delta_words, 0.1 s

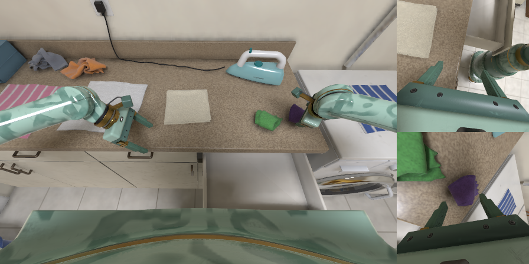R 415 489 383, 27 85 46, 44 -53 72, 76. L -177 462 268, 57 82 0, -1 1 -100, 89. Base. Head 0 58. Camera 1460, 0 85 53, 100 0 0

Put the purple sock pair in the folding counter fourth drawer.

R right 3 down 1 away 9 tipnear 1 L right 0 B500500500
